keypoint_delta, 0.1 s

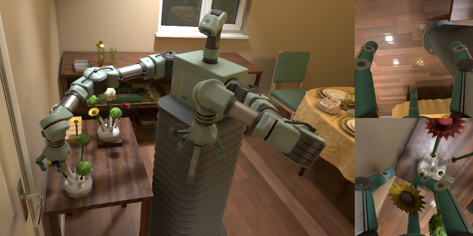R -389 767 868, -13 97 21, 95 6 29, 31, tips 0 -50 147, 9 4 145, -9 4 145. L 123 563 716, 0 100 0, -68 0 74, 142, tips 0 82 147, 71 -41 147, -71 -41 147. Base. Camera 940, 5 50 87, 99 -10 0

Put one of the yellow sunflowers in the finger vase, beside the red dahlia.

R497515503521503508493499498t500500500i491499496m509500496 L500500500 B500500500
